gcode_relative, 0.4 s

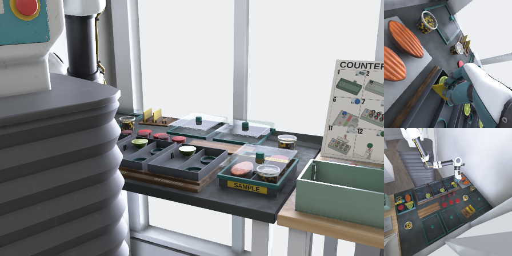R 388 -378 73, -33 -4 -94, 38 -92 -9, 0, tips 15 42 124, 23 54 125, 6 54 125, -10 43 56, -22 41 51. Base. Camera -776 232 439, 71 -64 -28, -67 -74 -2

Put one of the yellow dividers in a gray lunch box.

G91 G1 X1.4 Y-3.9 Z-1.4
